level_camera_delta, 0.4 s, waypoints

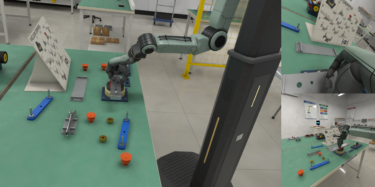R -57 544 1078, -4 100 2, -83 -4 56, 0, tips 22 42 129, 24 68 131, 8 54 76, -13 51 67. Base. Camera 1432, 6 48 87, 99 -11 0

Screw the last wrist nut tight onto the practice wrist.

R503503499501560499501t502511495i503488493m500500500r500500500 B500500501
